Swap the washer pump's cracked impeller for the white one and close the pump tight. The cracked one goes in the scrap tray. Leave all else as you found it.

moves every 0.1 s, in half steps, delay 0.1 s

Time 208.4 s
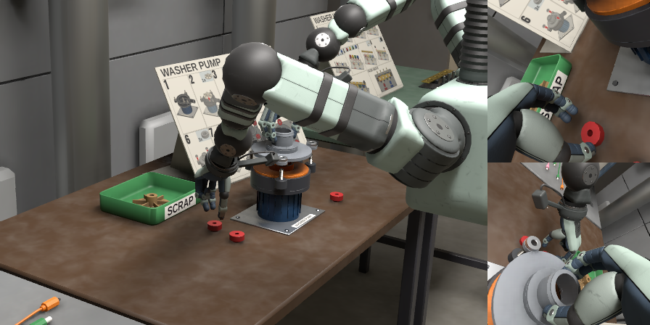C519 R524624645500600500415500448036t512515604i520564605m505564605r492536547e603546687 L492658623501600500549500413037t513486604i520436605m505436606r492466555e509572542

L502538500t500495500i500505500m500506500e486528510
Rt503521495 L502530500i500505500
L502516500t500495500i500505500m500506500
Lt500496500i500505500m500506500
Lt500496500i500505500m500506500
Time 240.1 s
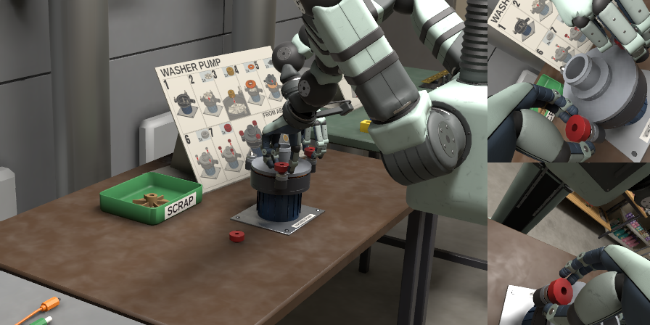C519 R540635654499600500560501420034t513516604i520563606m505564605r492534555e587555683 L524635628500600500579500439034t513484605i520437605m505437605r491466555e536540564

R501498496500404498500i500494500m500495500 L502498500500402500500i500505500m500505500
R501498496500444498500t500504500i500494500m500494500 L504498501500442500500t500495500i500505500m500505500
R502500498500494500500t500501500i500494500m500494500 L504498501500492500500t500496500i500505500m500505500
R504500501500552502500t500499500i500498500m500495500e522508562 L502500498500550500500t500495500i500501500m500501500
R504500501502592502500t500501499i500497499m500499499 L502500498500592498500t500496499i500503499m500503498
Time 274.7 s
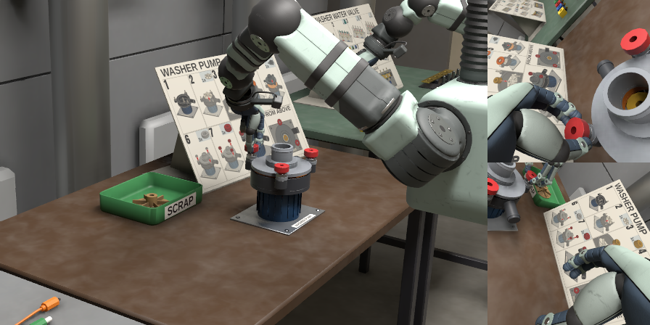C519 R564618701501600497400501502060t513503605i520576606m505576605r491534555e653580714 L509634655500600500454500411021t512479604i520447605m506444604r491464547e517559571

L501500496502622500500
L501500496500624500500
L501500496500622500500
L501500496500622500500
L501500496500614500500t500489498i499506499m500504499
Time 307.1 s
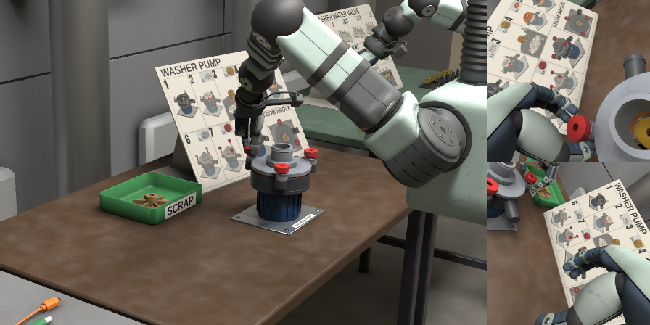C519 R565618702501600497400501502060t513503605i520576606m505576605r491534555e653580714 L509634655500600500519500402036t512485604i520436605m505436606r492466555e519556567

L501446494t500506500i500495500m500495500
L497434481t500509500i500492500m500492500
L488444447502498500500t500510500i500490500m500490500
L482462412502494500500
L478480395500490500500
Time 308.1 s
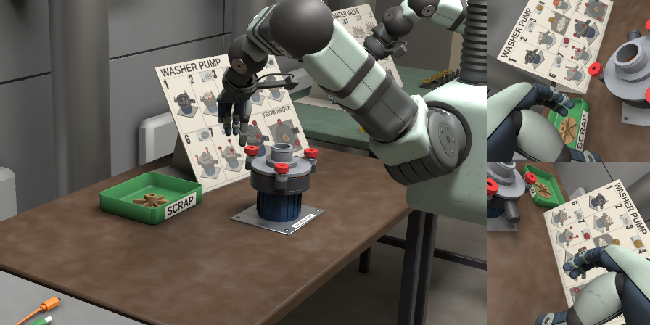C519 R565618702501600496400501502060t513503605i520576606m505576605r491534555e653580714 L500619617500600501534501406060t512497604i520424605m505424606r492466555e526554528

L478492395498484500500e505566408
L476494395498486500500e501580415
L476494397498486500500e502586425
L479492403498488500500e501584441
L484492422498492500500e502566460
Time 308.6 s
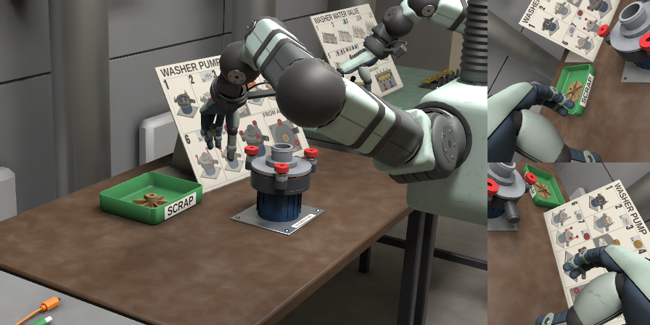C519 R564618701501600497400501502060t513503605i520576606m505576605r491534555e653580714 L495617590500600501546501411060t512497604i520424605m505424606r492466555e528575506

L490494448498494500500e504540476
L496496475e502518488
L499498492
hold
hold
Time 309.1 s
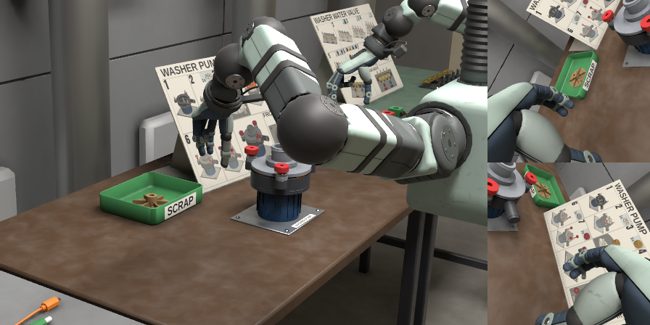C519 R564618701501600497400501502060t513503605i520576606m505576605r491534555e652580714 L493617583501600500548500412060t512497604i520424605m505424606r492466555e528581503

R493500481500492500500t500502500i500498500m500498500
R480502458500482500500t500506500i500495500m500494500
R468506434500468502500t500509500i500492500m500491500
R459508416500454502500t500506500i500494500m500496500
R454510406500442502500t500508500m500497500r500500499
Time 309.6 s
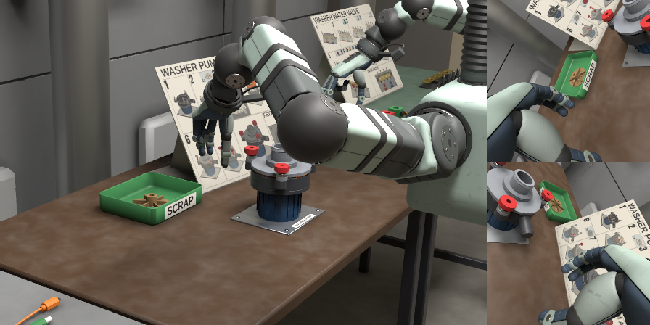C519 R558619689501600497402501481046t513510605i520569606m505569605r491534555e646575714 L493617583500600500548500412060t512497604i520424605m505424606r492466555e528581503

R451508403498436502500t500499500r501500500
R450508405497434504500t500502500i500496500m500495500
R452508405497436504500t500506499m500496499
R454512406497440504500t501519497i499491499m500491498r500500498e401482486
R457516412498446502500t500501500i500499500m500499500r499500500
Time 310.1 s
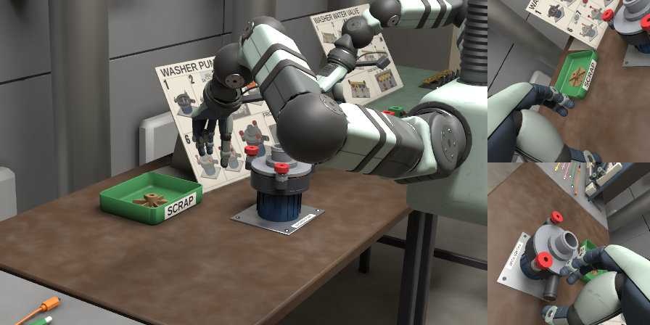C519 R546622666501600497425499434037t513515604i520565606m505565605r492534555e629567712 L493617583501600500548500412060t512497604i520424605m505424606r492466555e528581503

R469528438500460502500
R485532467500474502500
R498522489498488502500r500500501
R504508501498496502500
hold
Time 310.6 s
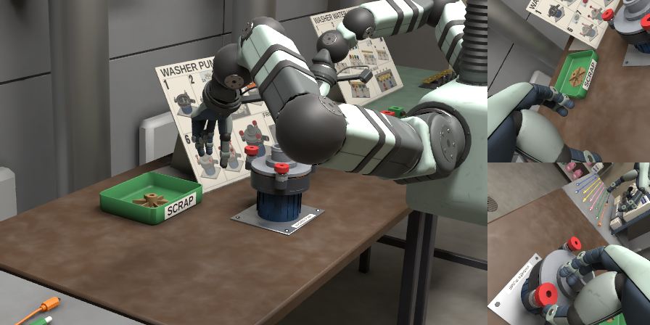C519 R540628655501600496445498417037t513515604i520564606m505564605r491534555e613566709 L493617583501600500548500412060t512497604i520424605m505424606r492466555e528581503

hold
hold
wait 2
L504498501
hold
hold
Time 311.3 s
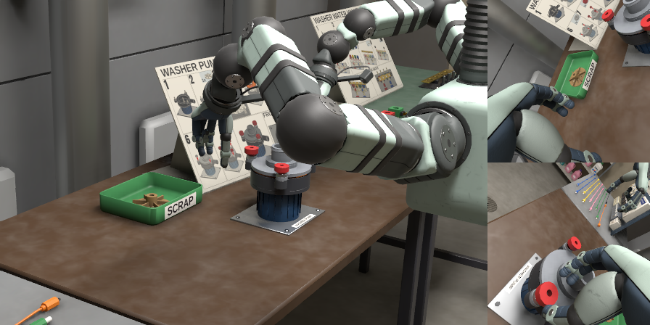C519 R540628655501600496445497417037t513514605i520564606m505564605r492534556e613566709 L493617583501600500548500412060t512497604i520424605m505424606r492466555e528581503

R502516498506500501500
R501530494508498501500
R501534494506498501500
R502528498
R504518501
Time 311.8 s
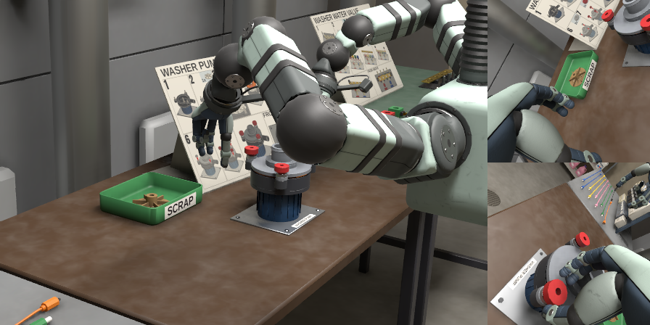C519 R540634655500600500446501416037t513514605i520564606m505564605r492534556e610567709 L493617583501600500548500412060t512497604i520424605m505424606r492466555e528581503

hold
hold
Rt500502500i500498500m500498500
Rt500506500i500494500m500495500
hold
Rt500505500i500494500m500495500
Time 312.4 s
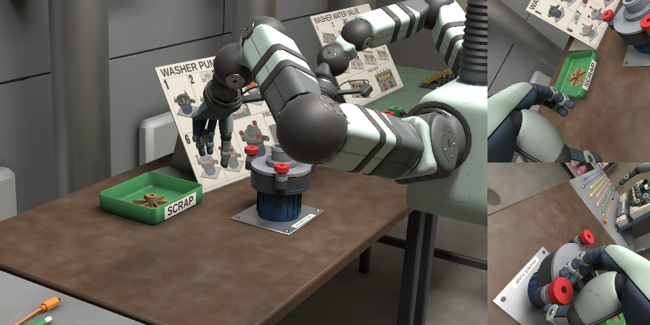C519 R540635655500600500445501416031t513517605i520561606m505561605r492534556e610568709 L493617583501600500548500412060t512497604i520424605m505424606r492466555e528581503

Rt500504500i500494500m500495500
Rt500504500i500498500m500498500
Rt500502500m500501500
Rt500505499i499496499m500497499r500500499
Rt501510497i499493498m500494498r500500497
Rt501514496i499491497m500492497
hold
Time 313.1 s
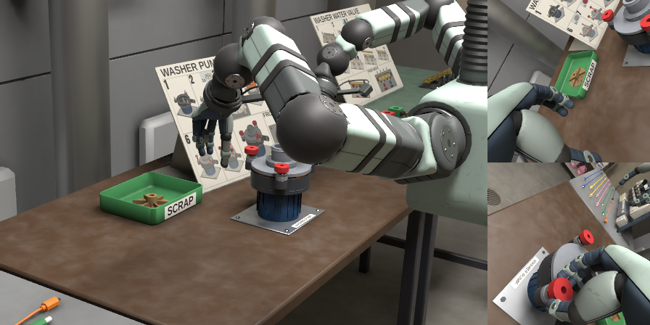C519 R540635654500600500445501416022t513522604i520556605m505558605r492534553e610568709 L493617583501600500548500412060t512497604i520424605m505424606r492466555e528581503

Ri499491498m500492498r500500498
Rr500500498
Rr500500498
Rr500500498
Rt501517495i498490497m499491497r500500498
Rt502526490i498485495m499487494r500501498
R502498500500506502500t502529488i497484494m499485493r500501498
R502498500500530502500t502529488i497483494m500484493
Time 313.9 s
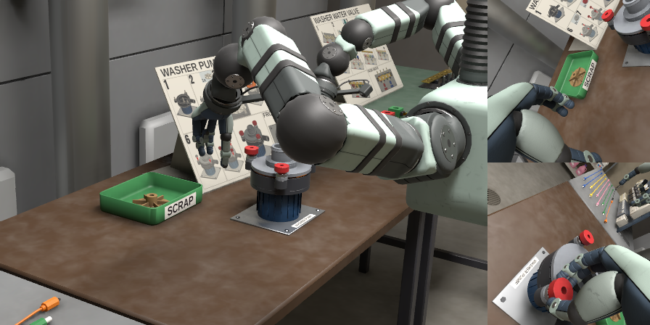C519 R540635654500600500444500417020t513523604i521555605m505557605r492535549e611568709 L493617583501600500548500412060t512497604i520424605m505424606r492466555e528581503

R502498500500556500500m500485494r500501498
R502498502502570500500t504529488e509490497
R499500504502576502500t507529488i498485495m499484493r500501499
R499500506502578502500
R502500502500500500500t514529488m498482493
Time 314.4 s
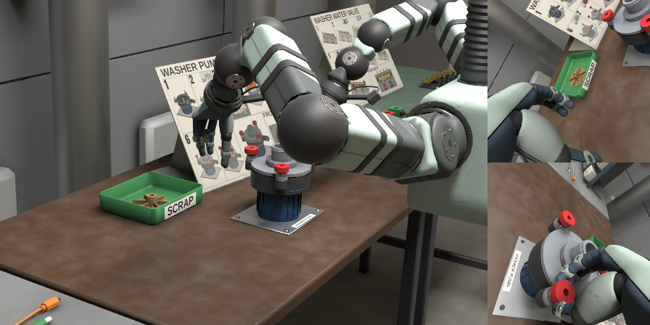C519 R540635653500600500408500461018t503524603i521552605m507559605r492536547e612563707 L493617583501600500548500412060t512497604i520424605m505424606r492466555e528581503

hold
Rt518530487i497490496m497482492
hold
hold
R502500500500500500500t516530487i498487495
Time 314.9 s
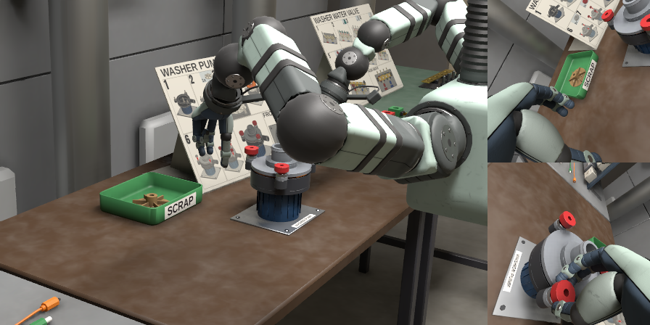C519 R541635653500600500414500448019t506524604i520552605m505558605r492536547e613565709 L493617583501600500548500412060t512497604i520424605m505424606r492466555e528581503

hold
Rt517530486
hold
hold
R502498500500500500500
hold
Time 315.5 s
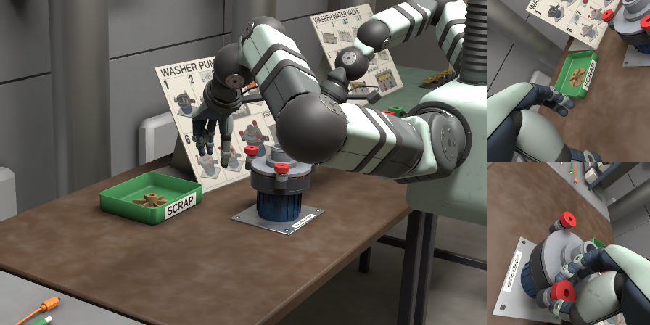C519 R541635653500600500415500447019t509523604i521552605m505558605r492536547e613565709 L493617583501600500548500412060t512497604i520424605m505424606r492466555e528581503

Rt515531486
hold
Rt511521493i498492497m500488495
R502500502500504500500t502505499i499498499m500497499
R502500502500506500500t499500500i500501500m500501500
R502500502t499500500
Rt501500500i500501500m499500500
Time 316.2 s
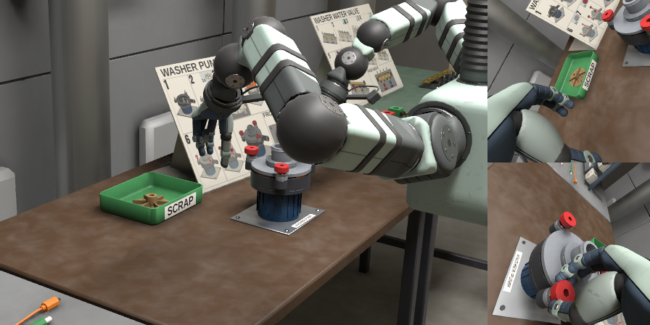C519 R540635653500600500415500448022t509521604i521553605m505560606r492536547e613565709 L493617583501600500548500412060t512497604i520424605m505424606r492466555e528581503

Rt501500500m499500500
Rt501497500i500504500m500503500
Rt502495500i499507500m500505500r500499503
Rt503496500i499508500m501504499r500498505
Rt503498500i499506500m501501499r500498506
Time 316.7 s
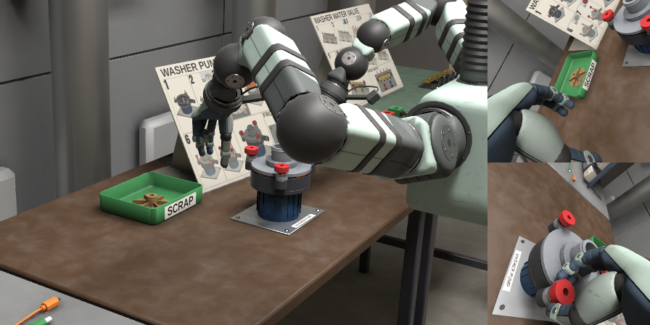C519 R540635654500600500414500449032t511517604i521560605m505564606r492535549e613565709 L493617583501600500548500412060t512497604i520424605m505424606r492466555e528581503

Rt502500500i499501500m501498500r500499505
Rt501501500m500497500r500500504
R502498500t500499500i500500501m500499500
Rt500499500i500501500
R502494500i500501500
R502486500
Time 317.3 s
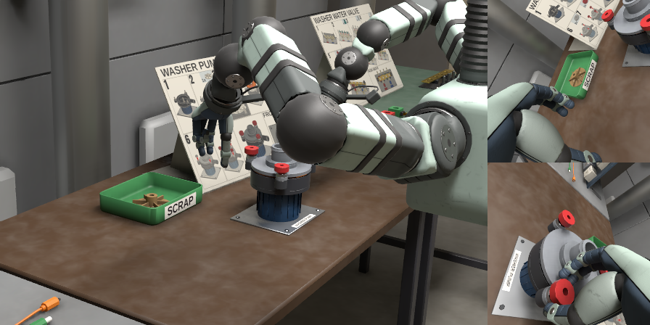C519 R540635654500600500414500449033t512516604i520562605m505562605r492534555e613565709 L493617583501600500548500412060t512497604i520424605m505424606r492466555e528581503

R504470501t500497500i500503500m500503500
R504444503t500494500i500506500m500506500
R510430516500504500500t500491500i500509500m500509500
R527442547500510500500t500489500i500511500m500510500
R542460580500518500500m500508500
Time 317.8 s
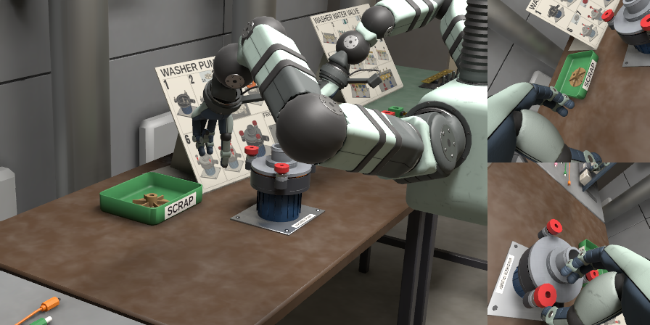C519 R541623656500600500413500450047t512510604i520569605m505569605r492534555e621561708 L493617583501600500548500412060t512497604i520424605m505424606r492466555e528581503

R552478595500528500500
R553486598500536500500e582536521
R552490595502540500500e574540516
R550490595502542500500
R550490593502540498500
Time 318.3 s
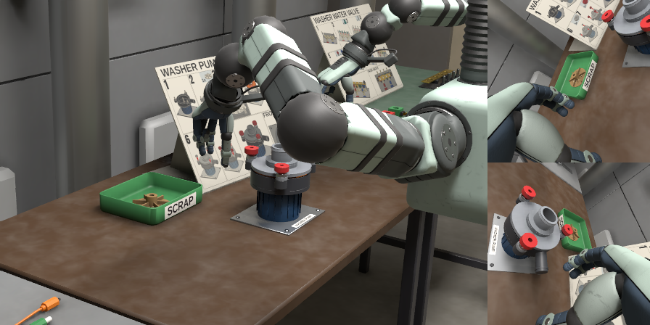C519 R554618681500600500402500478060t512503604i520576605m505576605r492534555e643570713 L493617584501600500548500412060t512497604i520424605m505424606r492466555e528581503

R547490587500536498500
R537492571500526500500
R527494549502516500500
R512496524502508498500
hold
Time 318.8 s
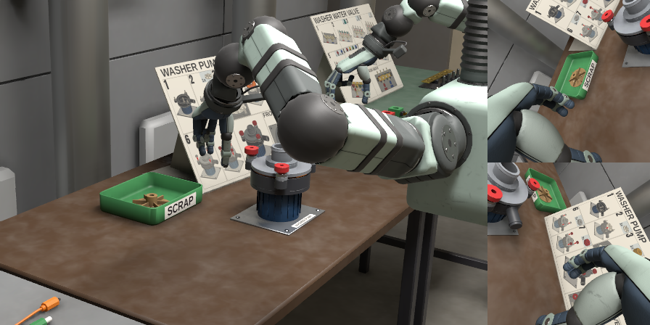C519 R563617699500600500400500501060t512503604i520576605m505576605r492534555e652577713 L493617584501600500548500412060t512497604i520424605m505424606r492466555e528581503

hold
hold
hold
hold
hold
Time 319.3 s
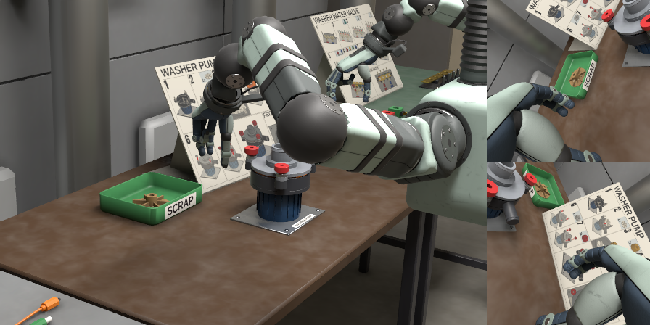C519 R564616700501600500400501503060t512503604i520576605m505576605r492534555e652577713 L493617583501600500548500412060t512497604i520424605m505424606r492466555e528581503

hold
hold
hold
hold
hold
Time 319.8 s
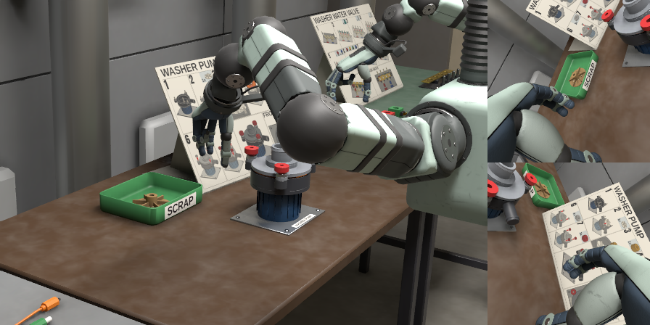C519 R564616700501600500400501503060t512503604i520576605m505576605r492534555e652577713 L493617583501600500548500412060t512497604i520424605m505424606r492466555e528581503

done
